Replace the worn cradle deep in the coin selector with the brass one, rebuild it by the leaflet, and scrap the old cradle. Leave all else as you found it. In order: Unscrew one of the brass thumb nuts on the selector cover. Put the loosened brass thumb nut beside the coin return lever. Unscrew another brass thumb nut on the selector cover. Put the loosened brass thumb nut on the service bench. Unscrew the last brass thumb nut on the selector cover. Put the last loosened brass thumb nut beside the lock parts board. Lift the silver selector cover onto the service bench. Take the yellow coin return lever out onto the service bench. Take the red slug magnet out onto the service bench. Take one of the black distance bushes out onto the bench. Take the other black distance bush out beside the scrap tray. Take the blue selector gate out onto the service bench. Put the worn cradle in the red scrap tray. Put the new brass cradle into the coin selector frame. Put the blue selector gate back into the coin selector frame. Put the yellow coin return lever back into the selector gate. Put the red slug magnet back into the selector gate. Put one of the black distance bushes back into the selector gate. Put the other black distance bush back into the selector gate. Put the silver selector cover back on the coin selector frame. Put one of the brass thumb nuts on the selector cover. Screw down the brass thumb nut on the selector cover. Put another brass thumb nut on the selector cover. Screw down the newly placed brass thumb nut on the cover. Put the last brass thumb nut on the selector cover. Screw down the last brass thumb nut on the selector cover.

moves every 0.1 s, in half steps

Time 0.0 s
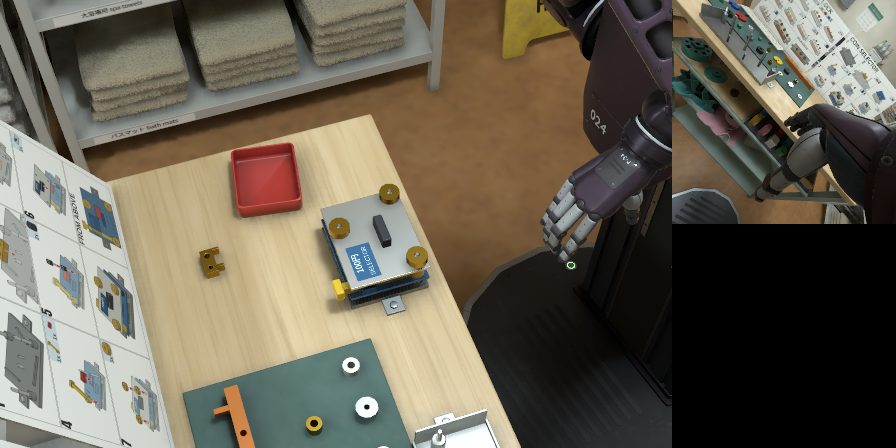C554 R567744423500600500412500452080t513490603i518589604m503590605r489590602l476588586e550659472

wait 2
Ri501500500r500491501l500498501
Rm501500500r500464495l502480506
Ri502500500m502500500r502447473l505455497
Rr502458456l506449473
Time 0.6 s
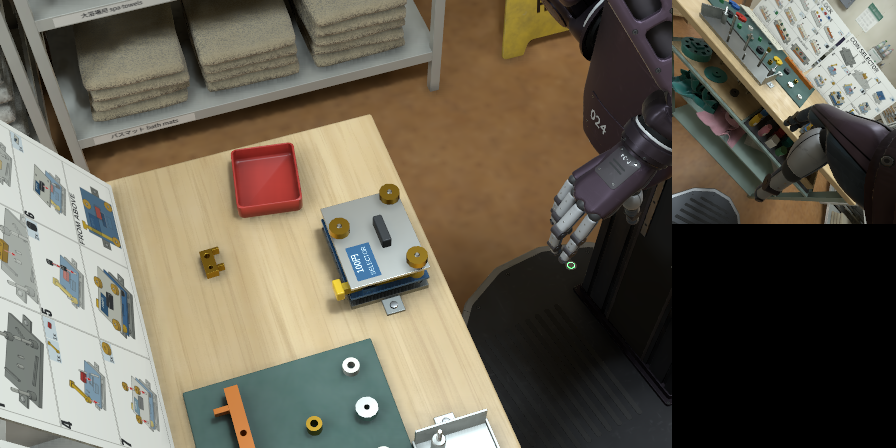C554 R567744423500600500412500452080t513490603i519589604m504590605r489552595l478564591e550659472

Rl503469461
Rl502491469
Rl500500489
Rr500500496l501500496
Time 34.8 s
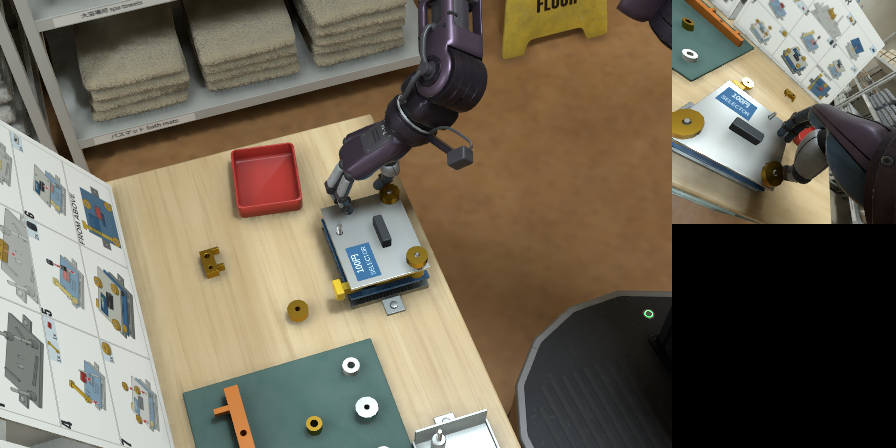C554 R502757446498600500402498479031t493522601i520565605m505565605r492534555l482533550e535693516

R508502521t517482504
R495502517t520486503
R485500511t520493501
R478500507t515500500
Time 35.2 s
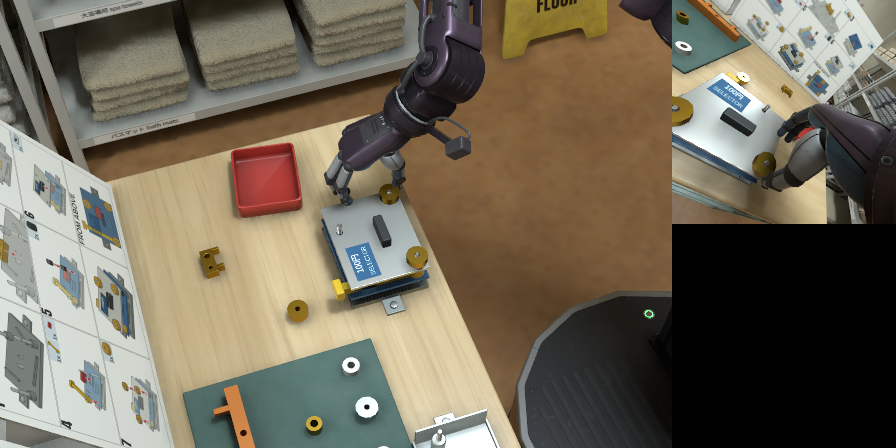C554 R501757450499600500402499479052t512500604i520565605m505565605r492534555l482533550e536694519

R479500497t511505500
R478498485t509510500
R482498475t507514500
R489498468t509516500
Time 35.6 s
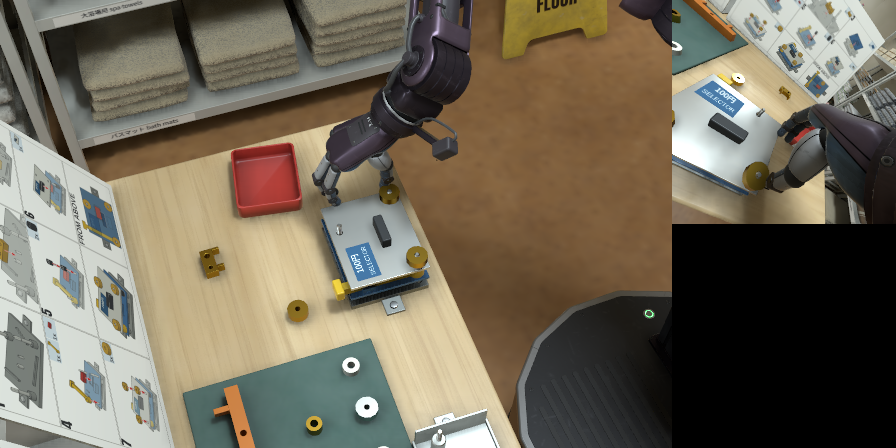C554 R497757449499600500402499479048t508505604i520565605m505565605r492534555l482533550e535694518

R501498466t512516500
R513500468t514512500
R520500481e496492486
R525500493t496498500
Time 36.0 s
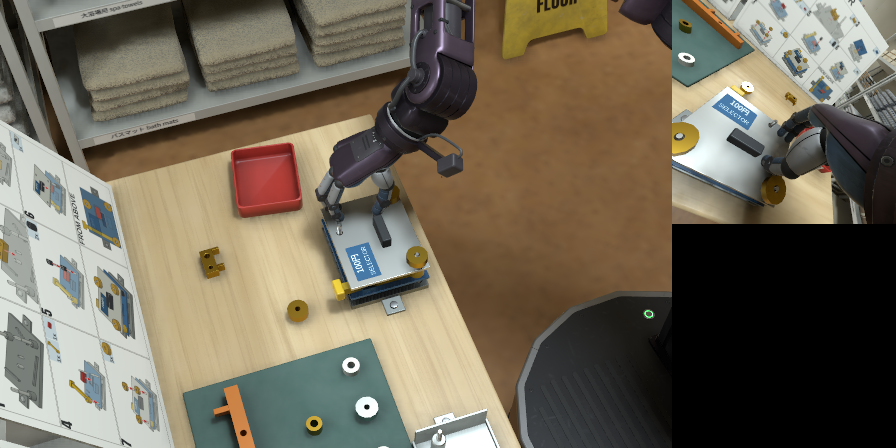C554 R499757444499600500402499479034t521519604i520565605m505565605r492534555l482533550e533693514

R524498503t492495500
R523498510
R515498516t495497500
R510500525t493495501
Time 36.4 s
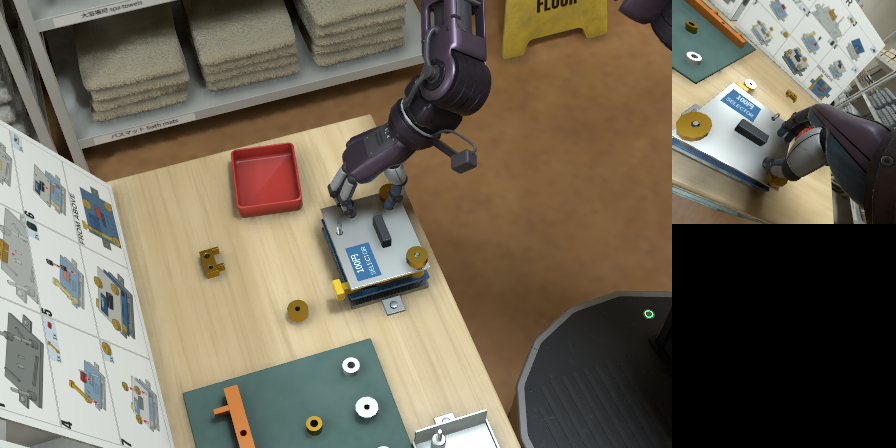C554 R503757445499600499402498480034t520518604i520565605m505565605r492534555l482533550e534693515

R501500528t491494501
R493502529t487493501
R483502525t486493500
R476502521t481496500
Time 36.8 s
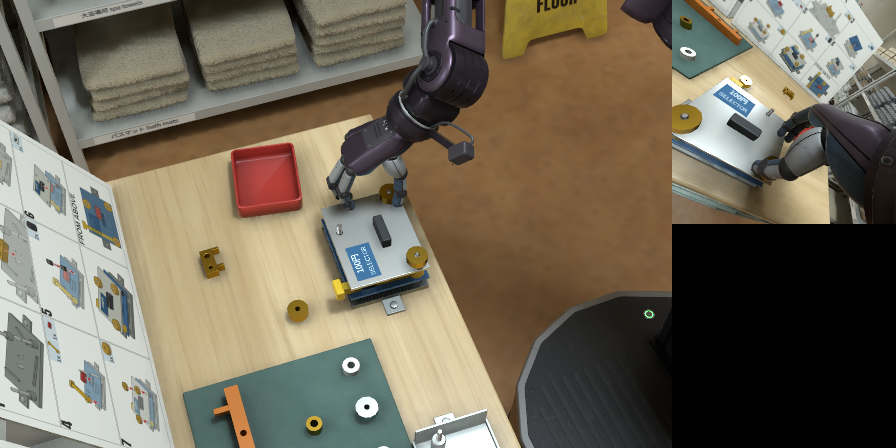C554 R502756448499600499402499480048t528505604i520565605m505565605r492534555l482533550e536694519

R472502513t479502500
R470502503t477511500
R473502489t479520500
R478502477t484526498
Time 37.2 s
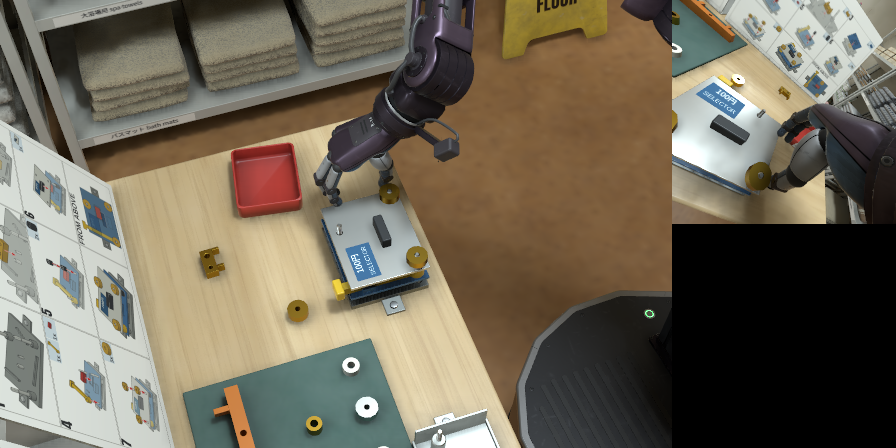C554 R497757449499600499402499480044t504509604i520565605m505565605r492534555l482533550e535694518

R497502470t497518498e490490475
R513496474t507503501
R522498485t512496502
R525498493
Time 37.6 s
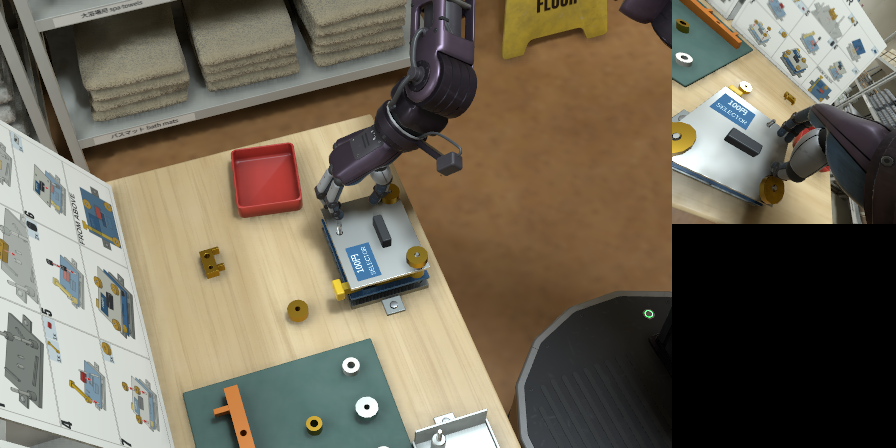C554 R499757444499600499402498479033t509520604i520565605m505565605r492534555l482533550e534693514

R526500502t506494501
R524500509t505491501
R521502519t502488501
R515502525t498486501
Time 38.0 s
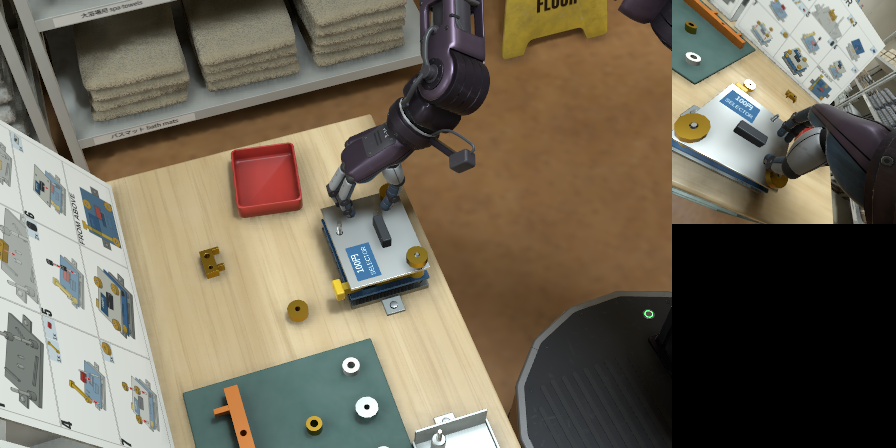C554 R503756445499600499402498479032t521521604i520565605m505565605r492534555l482533550e534693515

Rt494485501
R505502513t490486501
Rt487490500
Rt487497499
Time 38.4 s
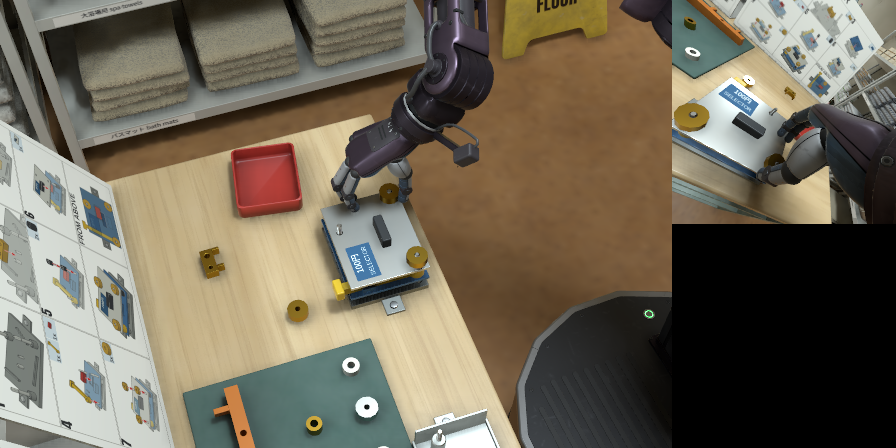C554 R504757447499600499402499480049t517503605i520565605m505565605r492534555l482533550e535693517

Rt488502499
R499500501t490506499
Rt493509500
Rt496511500
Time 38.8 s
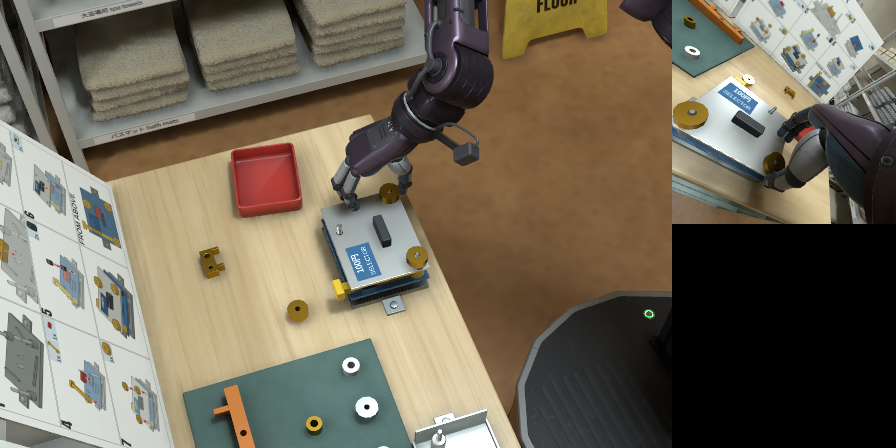C554 R504757448499600499402499480049t508504604i520565605m505565605r492534555l482533550e535694518

Rt498512500
R493500507t500513500
R487500515t502514500
R479498514t503515500
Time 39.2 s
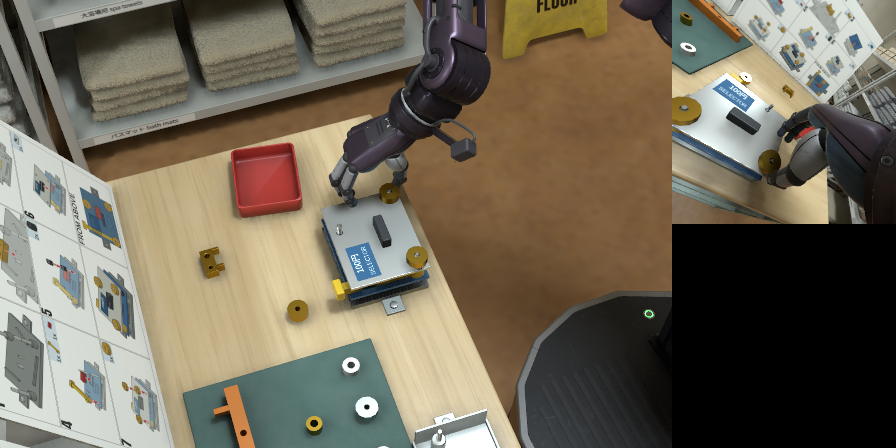C554 R502757450499600500402499479043t506509604i520565605m505565605r492534555l482533550e536694519

R475498507t505515499
R474498496t506512499
R480500487t506507499
R488500481t503496501
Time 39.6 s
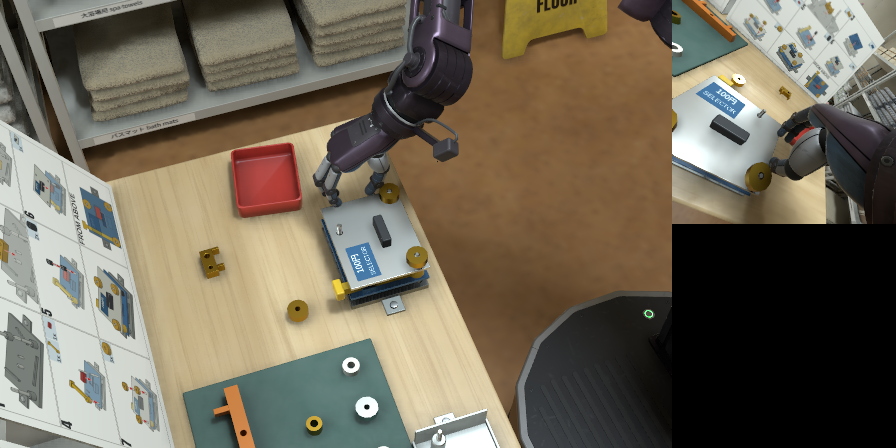C554 R498757449499600500402499479030t512522603i520565605m505565605r492534555l482533550e536694518

R493500478t501492501
R502498477e493490478
R512498478
R520498483t500497500
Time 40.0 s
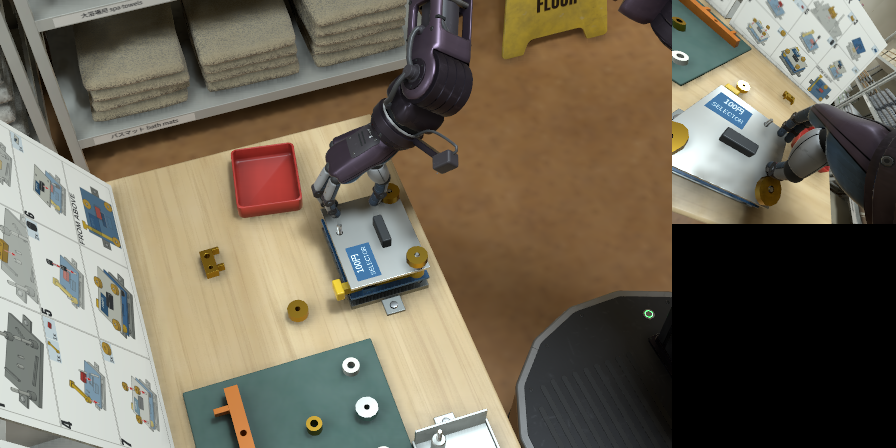C554 R498757445499600500402499479036t513516604i520565605m505565605r492534555l482533550e534693514

R525500490
R527500500
R526500510t500494501
R521502519t498491501
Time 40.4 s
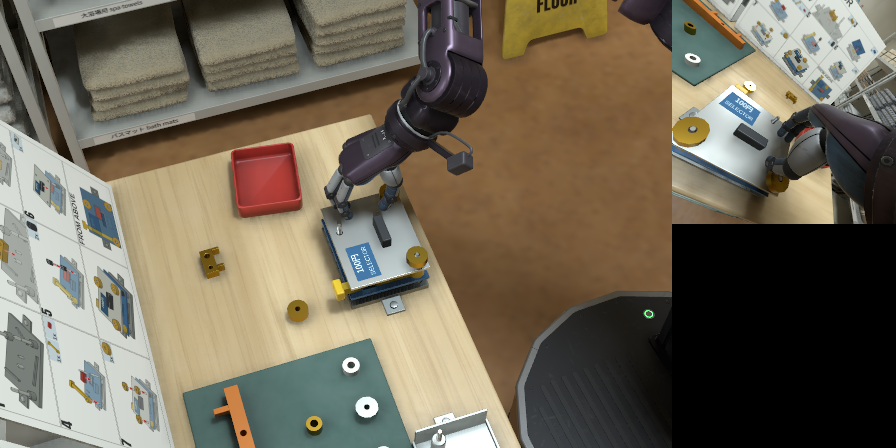C554 R502756444499600499402498479032t518521604i520565605m505565605r492534555l482533550e534693514

R514502526t495489501
R503502530t492487501
R493502529t488487500
R483502525t484490500
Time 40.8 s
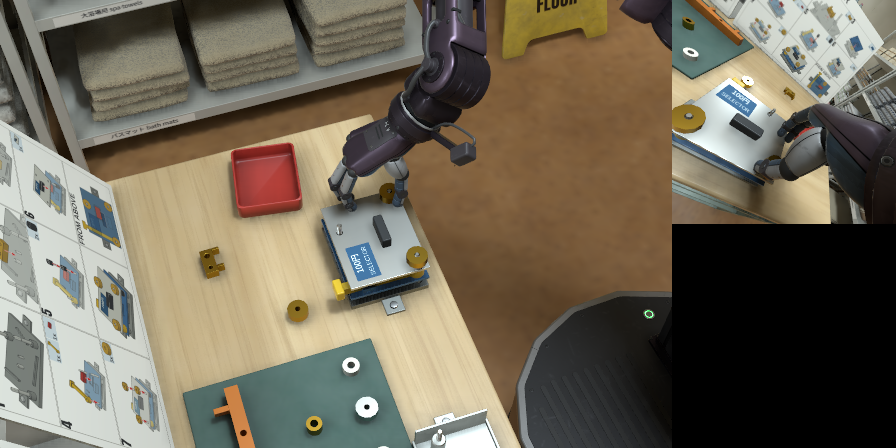C554 R503756448499600499402499480048t525505604i520565605m505565605r492534555l482533550e536694518

R476502521t481496499
R474500508t482507499
R473500491t488513499
R483500477t500510500
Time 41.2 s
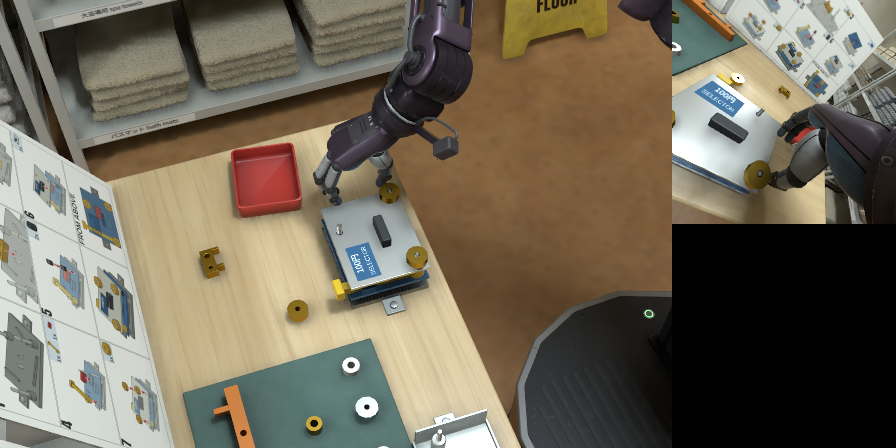C554 R498757449499600499402499480044t504508603i520565605m505565605r492534555l482533550e536694519

R494500473t506507501
R505498477t508504501e492490476
R512498478t508502501
R520500481t508500501
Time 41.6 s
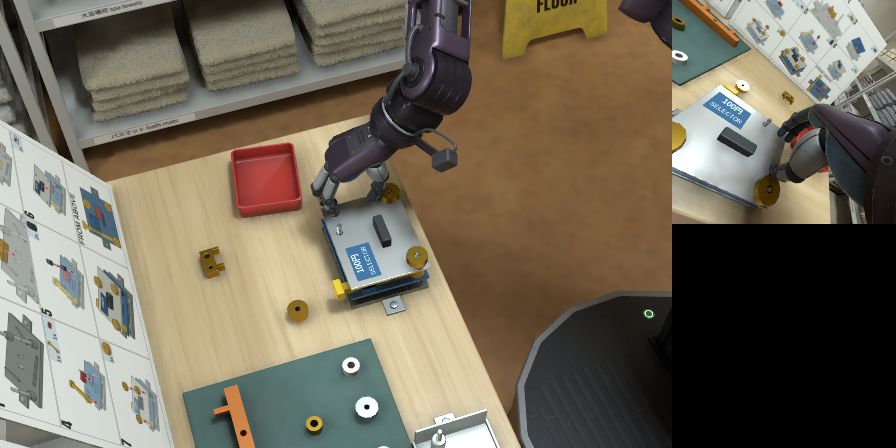C554 R498757445499600500402499479036t509517604i520565605m505565605r492534555l482533550e534693514

R526500489t508497501
R528500501
R526500510t504494500
R521502519t500493500
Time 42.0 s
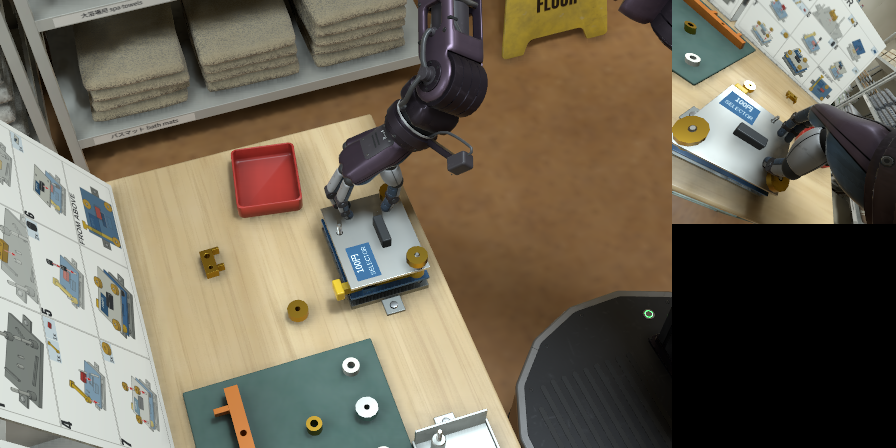C554 R502756445499600499402499479035t520518604i520565605m505565605r492534555l482533550e534693514

R514502523t497492500
R503502527t494492500
R491500527
R483500525t489496501
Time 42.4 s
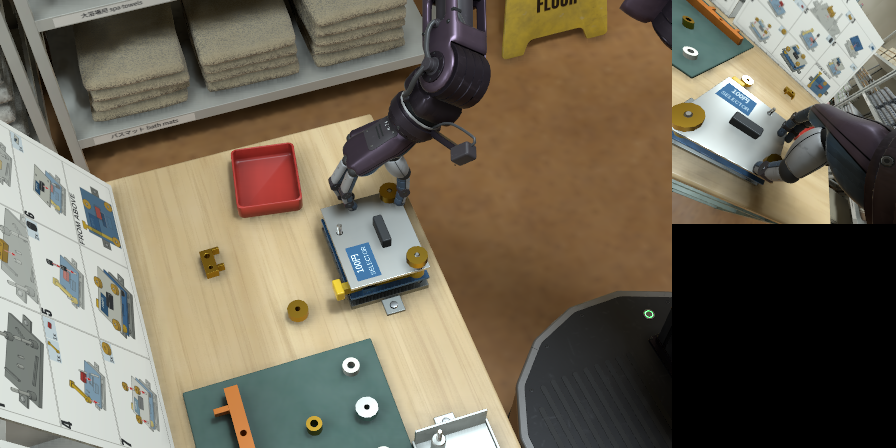C554 R503757448499600499402499479048t526504604i520565605m505565605r492534555l482533550e536694518

R475500518t486502501
R472500507t485510501
R471500493t486517500
R478502480t491521499
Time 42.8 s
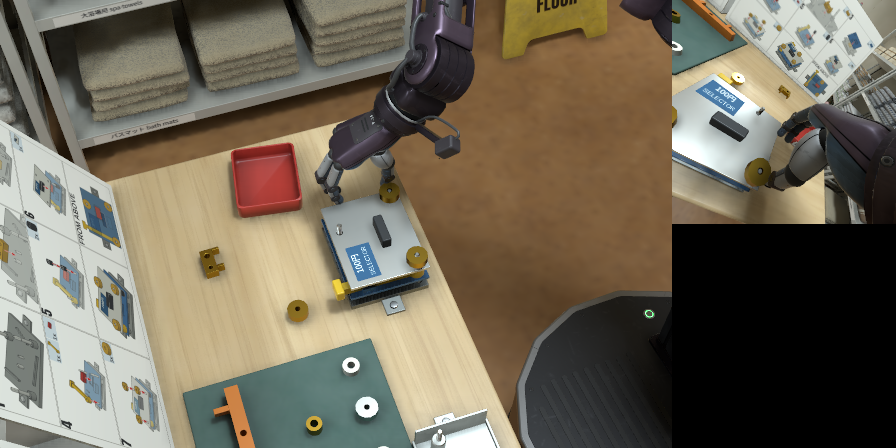C554 R498757450499600499402499480044t507508604i520565605m505565605r492534555l482533550e536694519

R490500472t497517499
R504498474t499510499
R512498478t505500501e493490480
R519500485t507495501
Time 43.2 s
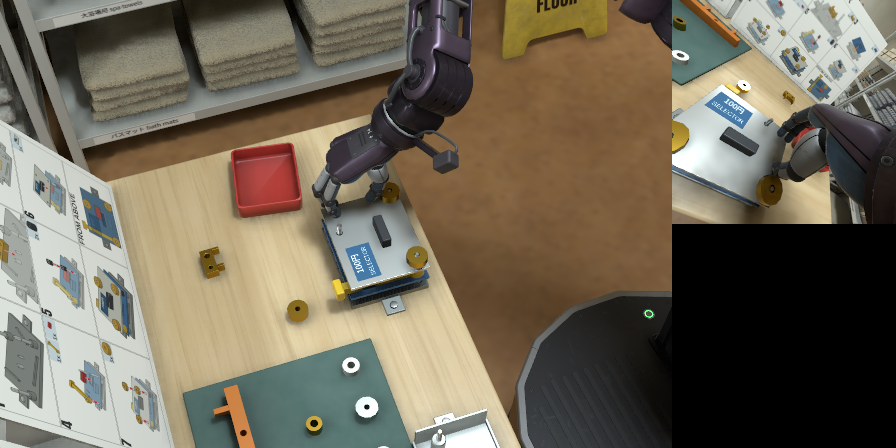C554 R498757445499600500402499479033t508519604i520565605m505565605r492534555l482533550e534693514

R522498490t506494501
R527500500t504494501
R527500509t503491501
R524500519t501489501
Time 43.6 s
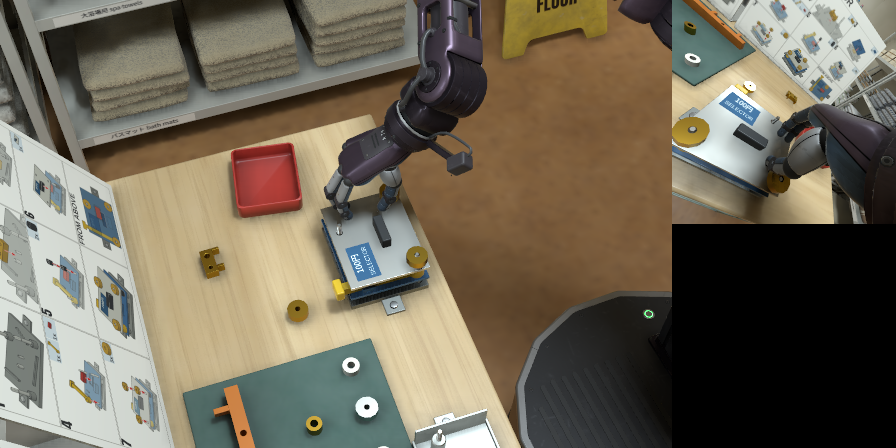C554 R502756444499600499402499479032t518521604i520565605m505565605r492534555l482533550e534692514

R514502526t497487501
R503502530t493488500
R493502529t490493499
R498500526t489501499
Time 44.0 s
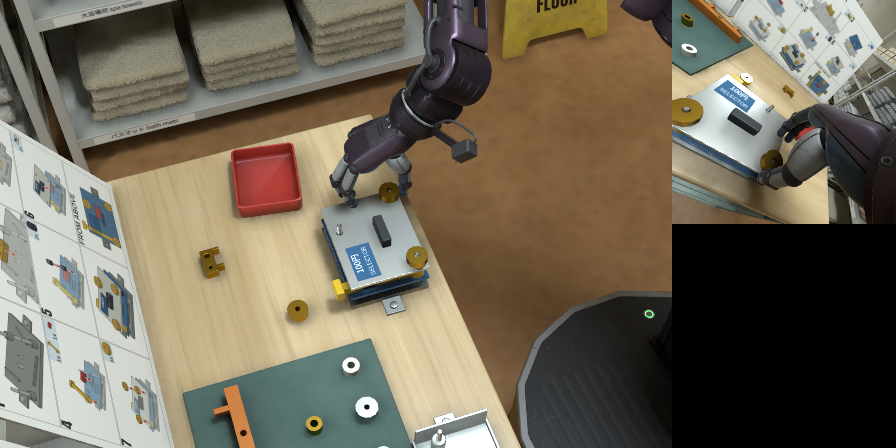C554 R503757450499600499402499480050t514503604i520565605m505565605r492534555l482533550e536694519

R514498521t492507500
R527496503t497508500
R529496489t501506500
R522498482t503505500
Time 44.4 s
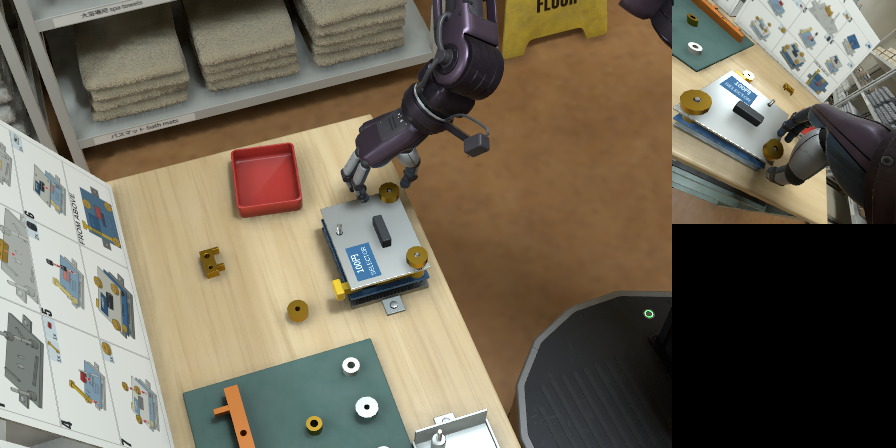C554 R507756450499600499402498479041t510512604i520565605m505565605r492534555l482533550e537694521

R512500487
hold
R503498497
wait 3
Rt501504500i500495500m500495500
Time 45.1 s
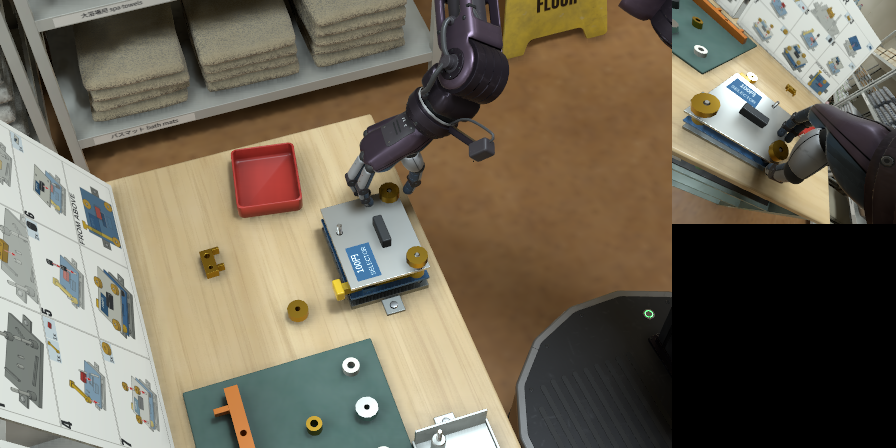C554 R508756449499600500402499479039t512513604i520565605m505565605r492534555l482533550e536694519

hold
Rt500504500i500495500m500495500
Rt500504500i500495500m500495500
Ri500495500m500495500
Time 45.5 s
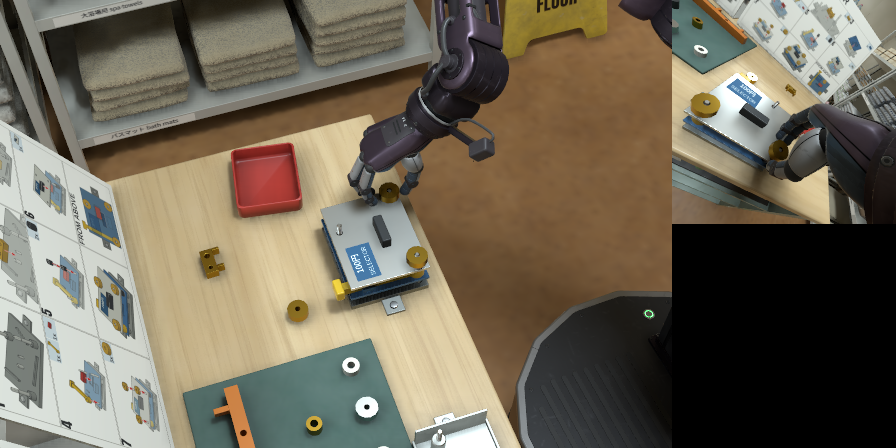C554 R508756449499600500402499479028t512518604i520559605m505559605r492534555l482533550e536694519

Rt500503500i500495500m500495500
Rt500503500i500495500m500495500
Rt500504500i500495500m500495500
Rt500499500i500499500m500495500
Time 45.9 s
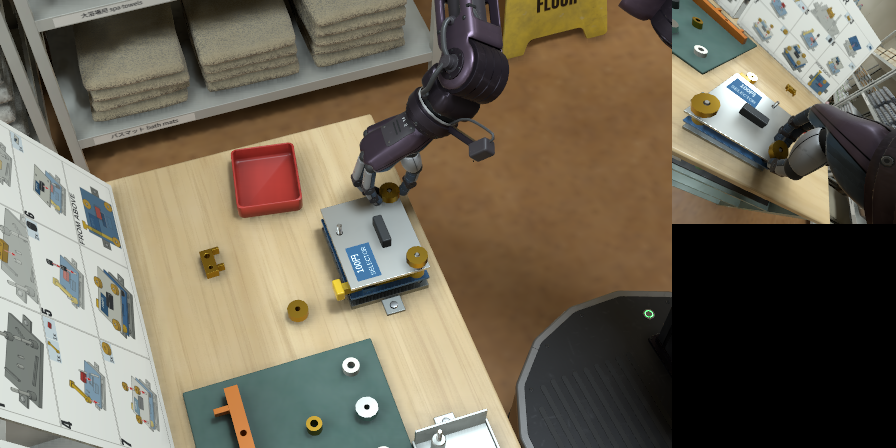C554 R508756449499600499402499479021t513520604i520554606m505553605r492534555l482533550e536694519

Rt500505499i499497499m500498499l500500499
Rt501513497i499494498m500496498r500500498l500500498
Rt501514497i499494498l501500498
R501500499500486500500m500496498r500500497l501500498e508496510
R501498499500458500500t501513497i498492498m500494498l501500498
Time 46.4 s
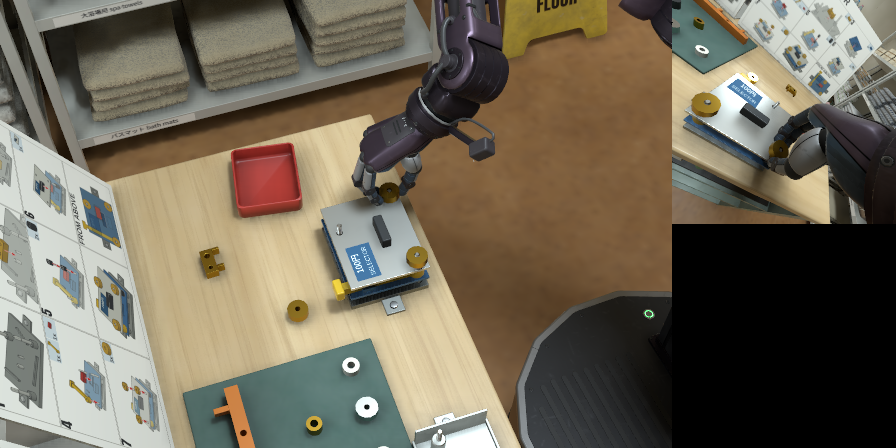C554 R508756449499600500403499477019t512522604i520553605m505553605r492534553l483533548e537693520

R501498499500434500500t501514497r500500498l500500498
R500498500500424500500t502515496m500493497r499500498l500500498e525530553
R500498500500422500500t502517495i499491497m500492496r499500498l500500498
R503496500500422500500t502518494i499490496m500491496r500500498
